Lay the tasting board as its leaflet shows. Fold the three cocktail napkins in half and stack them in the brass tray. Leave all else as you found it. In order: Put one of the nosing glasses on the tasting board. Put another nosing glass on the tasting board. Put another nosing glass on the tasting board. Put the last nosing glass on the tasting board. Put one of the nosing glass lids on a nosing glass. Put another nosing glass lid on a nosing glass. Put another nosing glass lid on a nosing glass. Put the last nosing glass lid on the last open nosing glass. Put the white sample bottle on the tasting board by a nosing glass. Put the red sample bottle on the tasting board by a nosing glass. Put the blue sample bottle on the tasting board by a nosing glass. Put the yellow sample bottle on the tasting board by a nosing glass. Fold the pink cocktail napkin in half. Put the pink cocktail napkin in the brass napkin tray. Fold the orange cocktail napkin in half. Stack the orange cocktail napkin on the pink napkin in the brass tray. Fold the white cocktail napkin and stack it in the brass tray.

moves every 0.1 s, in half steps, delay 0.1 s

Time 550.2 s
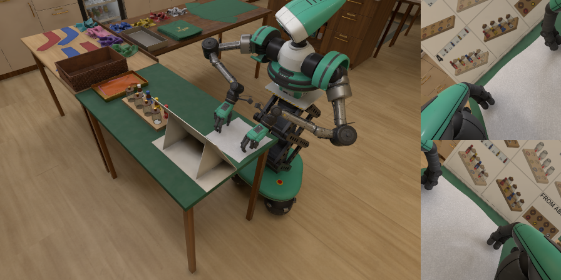C544 R522735526496600496433494426062t515509624i524586626m506585625r490541565l479539560e504669622 L553736489495600497583505555062t515492624i524414625m507414625r490460566l479461559e657706479

R500504500 L500504500
R500506500
L500504500
R498506499 L496504498
R495504496t501499500 L494504495
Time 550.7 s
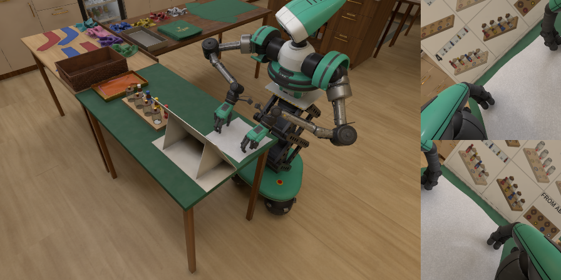C544 R522735526496600496433495426062t514508624i524586626m506585625r490541565l479539560e504670622 L553736489495600497583505555062t515492624i524414625m507414625r490460566l479461559e657706479

R492504494 L492504494
R490504493 L493502492
R490504493t501503500 L491502491t501497500
R490502493 L491502491t501495500
R490502493t500507500 L491502491
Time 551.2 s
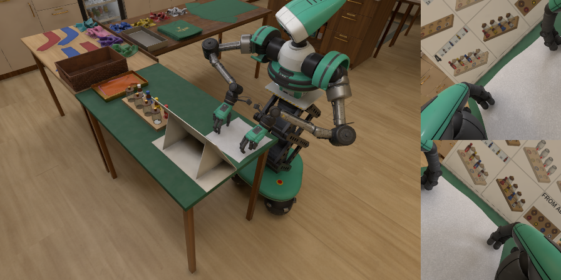C544 R520735525497600496433495426067t515503624i524586626m506585625r490541565l479539560e504670621 L551737487496600497583505555066t515496624i524414625m507414625r490460566l479461559e655707479

R491502491t500508500 L491502491t500494501
R491504491t500508501 L491502491t500493501
R491502491t500508501 L491502491
R490504493t500509501 L491502491t500492500
R488504492 L489502490t500492500
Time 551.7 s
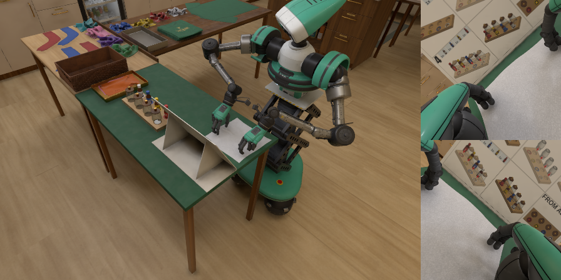C544 R519735523497600496433495426065t515506625i524586626m506585625r490541565l479539560e504670620 L550736486496600497583505555065t515494625i524414625m507414625r490460566l479461559e654707479

R488504492t500510500 L489502490t500492500
R486502491 L491502491
R488502492t500511500 L491502491
R490502493 L493504492
R494504495 L494502495
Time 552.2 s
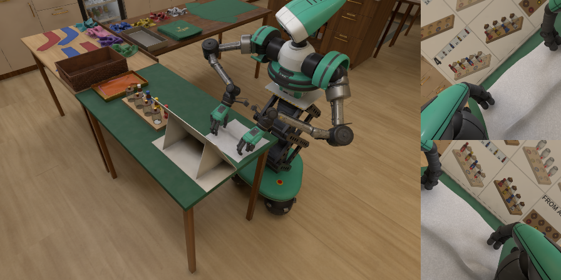C544 R517735521497600496433495426061t515509625i524586626m506585625r490541565l479539560e504670620 L547736484496600497583505555061t515491625i524414625m507414625r490460566l479461559e652707479

Rt500506499 L495502496
Rt500505499
Lt500497499
Rt500504500
Rt500504500i500498500m500497500 Lt500496499i500503500m500503500
